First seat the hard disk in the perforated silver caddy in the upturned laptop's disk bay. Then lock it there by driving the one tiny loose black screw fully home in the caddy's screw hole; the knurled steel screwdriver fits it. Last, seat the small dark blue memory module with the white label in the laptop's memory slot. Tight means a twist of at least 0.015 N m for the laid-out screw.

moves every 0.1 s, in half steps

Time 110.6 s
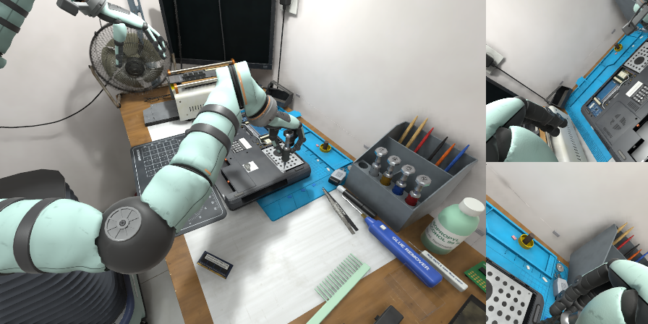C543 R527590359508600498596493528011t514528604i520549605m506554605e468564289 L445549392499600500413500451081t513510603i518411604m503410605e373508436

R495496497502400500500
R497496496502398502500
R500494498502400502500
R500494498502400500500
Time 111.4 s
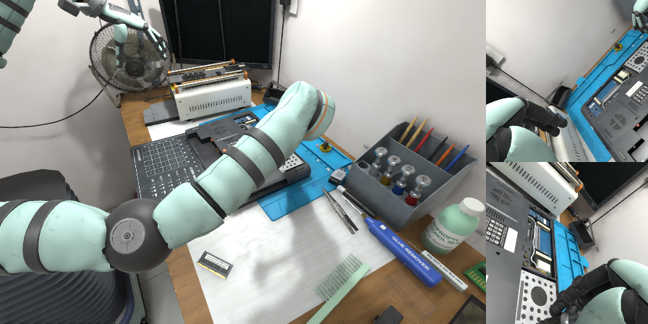C543 R527590358504600508508492599011t514528604i520549605m506554605e468567290 L445549392499600500413500451081t513510603i518411604m503410605e373508436

R496494499
hold
R498500498497500496500
R499504494495500493500
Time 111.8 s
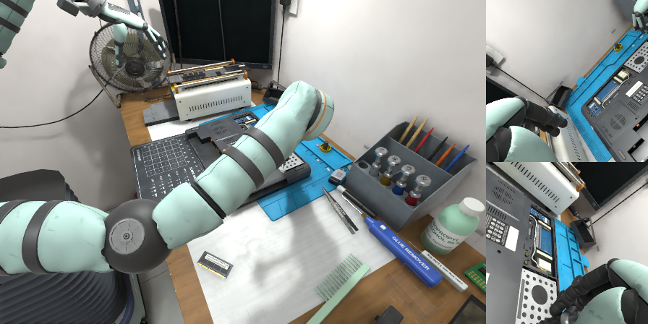C543 R527591358506600507508493599011t514528604i520549605m506554605e468567290 L445549392499600500413500451081t513510603i518411604m503410605e373508436

R497506493
R495506497
R496504499500508498500
R496500501500516498500
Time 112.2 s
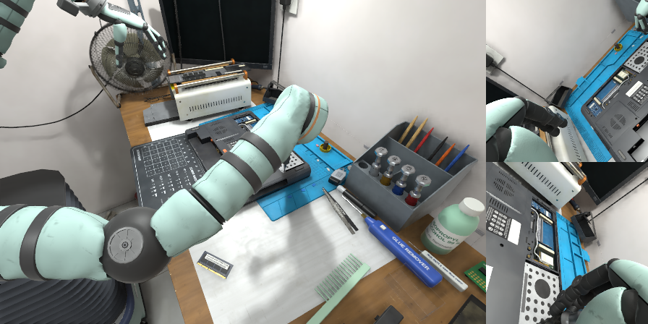C543 R527592357508600505512494599011t514528604i520549605m506554605e468568288 L445549392499600500413500451081t513510603i518411604m503410605e373508436

R498498500500540500500
R496500501500572500500
R494498503500590500500
R495498505500596500500
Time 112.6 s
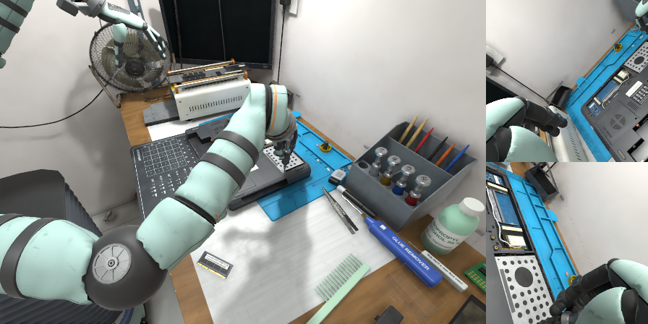C543 R526593358509600500563495577011t514528604i520549605m506554605e467568281 L445549392499600500413500451081t513510603i518411604m503410605e373508436

R497500507500596500500
R499500506500596498500
R501498506500596498500
R503498506500596498500
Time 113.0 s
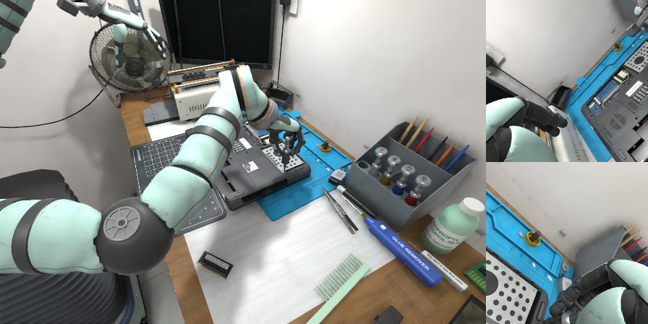C543 R527593359507600495599494515011t514528604i520549605m506554605e468564289 L445549392499600500413500451081t513510603i518411604m503410605e374508436

R503498504498596498500
R500498502498596500500
R500496500498586498500
R500496500498572498500
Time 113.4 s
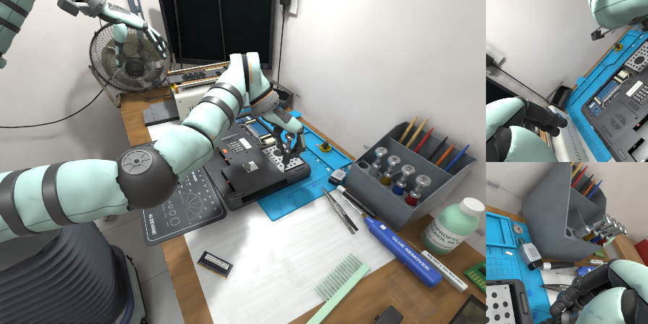C543 R528593359502600491586494449011t514528604i520549605m506554605e466561310 L445549392499600500413500451081t513510603i518411604m503410605e373508436

R498498500498566500500
R496496499498548500500
R491496498498522498500
hold
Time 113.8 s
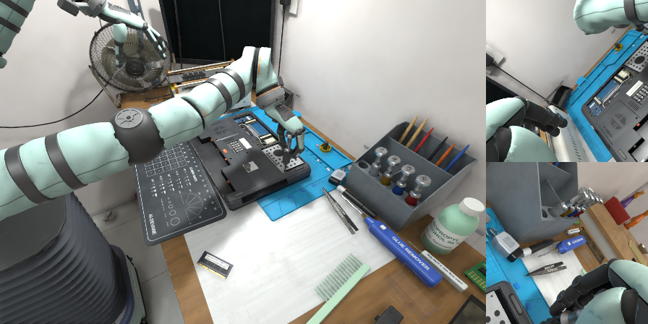C543 R529593360499600491568494427011t514528604i520549605m506554605e458556328 L445549392499600500413500451081t513510603i518411604m503410605e373508436

hold
hold
hold
hold
R491498494
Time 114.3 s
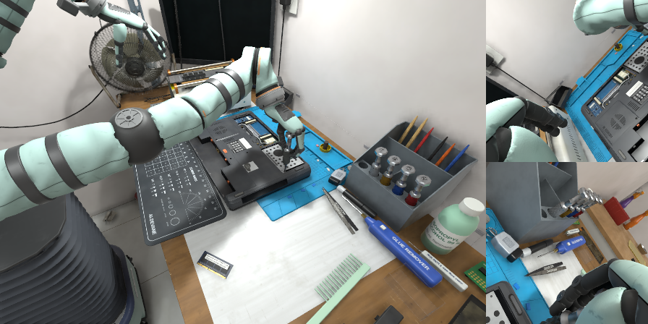C543 R529593359499600490568493427011t514528604i520549605m506554605e458556328 L445549392499600500413500451081t513510603i518411604m503410605e373508436

R490498492
hold
hold
hold
